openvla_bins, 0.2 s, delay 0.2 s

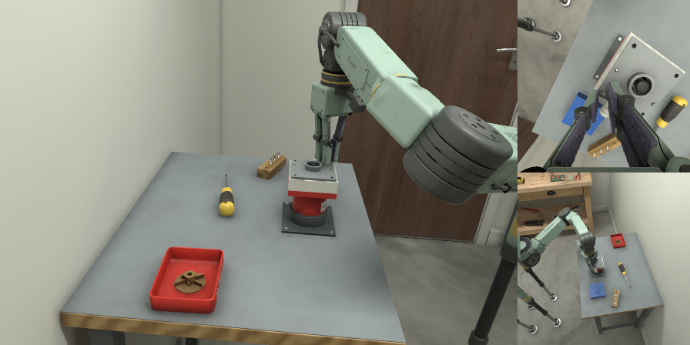R 146 -39 875, -4 91 42, -89 16 -42, 14. Base. Camera 473, 4 -90 -43

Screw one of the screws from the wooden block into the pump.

122 112 132 129 105 117 31 128 128 128
